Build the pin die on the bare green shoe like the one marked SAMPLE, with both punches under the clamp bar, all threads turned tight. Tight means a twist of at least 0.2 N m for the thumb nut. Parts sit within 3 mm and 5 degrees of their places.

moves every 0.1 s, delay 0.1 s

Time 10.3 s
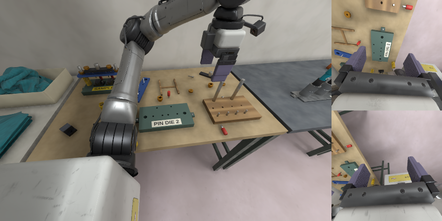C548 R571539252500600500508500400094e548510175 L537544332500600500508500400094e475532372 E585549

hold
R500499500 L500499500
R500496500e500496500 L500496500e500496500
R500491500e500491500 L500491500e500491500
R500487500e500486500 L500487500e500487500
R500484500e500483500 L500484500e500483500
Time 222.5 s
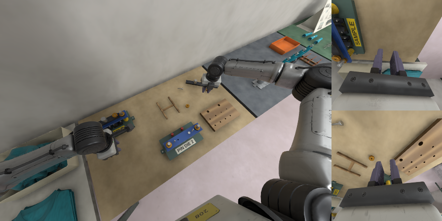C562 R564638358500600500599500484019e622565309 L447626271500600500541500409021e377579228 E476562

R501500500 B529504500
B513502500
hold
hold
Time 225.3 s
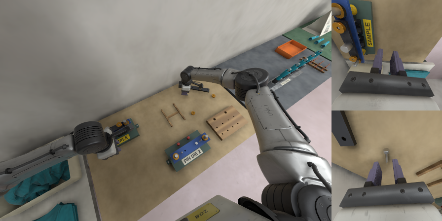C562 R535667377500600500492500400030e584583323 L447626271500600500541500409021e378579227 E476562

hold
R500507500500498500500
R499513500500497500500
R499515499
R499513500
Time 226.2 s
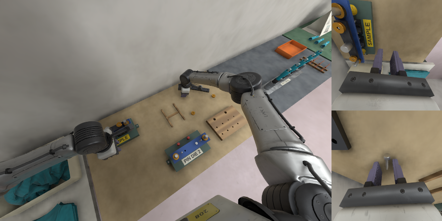C562 R535674377500600500495500400030e581588323 L447626271500600500541500409021e378579227 E476562

R501500500500500500470 L500500500500500500507
hold
R500500500
hold
hold
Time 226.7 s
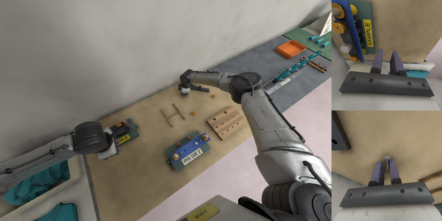C562 R535674377500600500495500400013e581588323 L447626271500600500541500409026e378579227 E476562

hold
hold
hold
R500497500500499500500 L501499501500500499500
R499487498500494499500e503488502 L506494507502500495500
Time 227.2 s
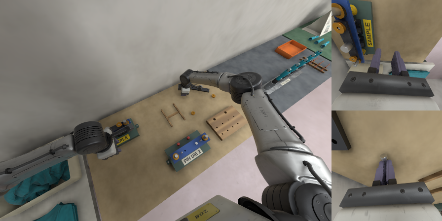C562 R535674377500600500495500400005e581588323 L447626271501600500541500409028e378579227 E476562

R497476495500488497500 L512488514505500490500
R492470487501478495500 L519482521508500483500
R486469479501470494500 L524479525510500477500
R484473475501467493500 L526479526512500474500
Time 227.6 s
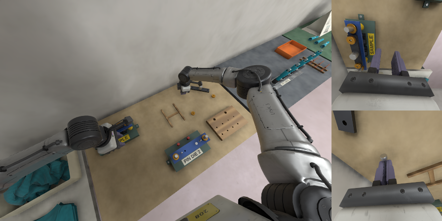C562 R533663373505600502521501402005e584581323 L454620278520598509541500409028e378579227 E476562

R484478475502466493500e500478502 L527481527512500473500
R484482476503466494500e498481502 L529488526511500475500
R484483477504466495500e499482501 L530496525510500479500
R484484478505467495500 L524505517506500488500
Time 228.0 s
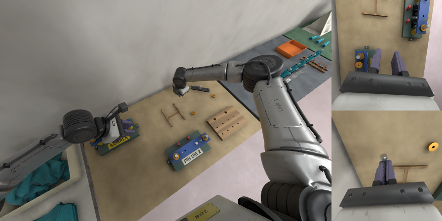C562 R525653362512599511567500425005e585571324 L466613290554580524541500409028e379586226 E476562

R484486478505467496500 L516511509502500496500
R483487478505466497500 L508509504
R483487479506466498500e499488500 L503504501
R483488479507467498500e498488500
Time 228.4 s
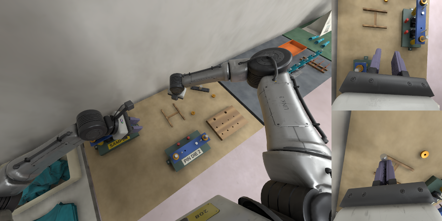C562 R518647352508597525595500468005e585565324 L472616294560576527541500409028e382592229 E476562

R483489479507466499500e501487499
R483490479507466500500
R483488478506467501500
R482488478506467502500
